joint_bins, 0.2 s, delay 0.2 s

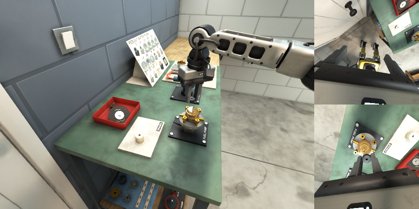R joints 97 60 -91 90 -87 94 -146, 474 -344 161, 1 0 -100, 8 100 0, 25. L joints 156 22 -124 77 -33 104 -136, 380 136 457, 0 0 -100, 0 -100 0, 110. Torso joints 431. Base. Head -25 36. Camera 119 -37 460, 73 -34 -59, -42 -91 0

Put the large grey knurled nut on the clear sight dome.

126 129 128 129 127 126 125 48 128 128 128 128 128 128 128 255 128 128 128 128 128 128
